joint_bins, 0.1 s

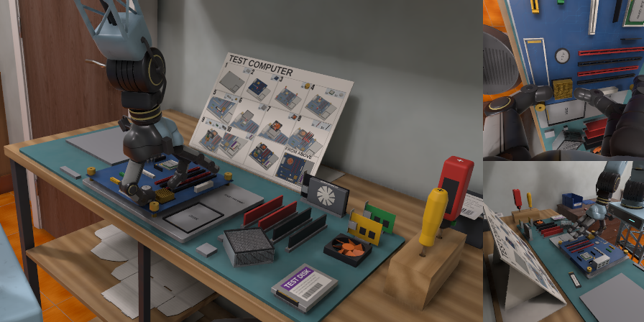R joints -32 14 -6 137 -8 18 27, 499 202 51, 22 3 -98, 97 13 22, 35, tips 0 -31 158, 30 123 158, 0 28 160, -30 123 158. Torso joints 464. Base. Camera 79 -598 514, 57 72 -39, 80 -59 8

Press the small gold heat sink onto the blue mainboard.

128 128 128 128 128 128 128 59 128 128 128 128 128 128 128 128 128 128 128 128 128 128 128 128
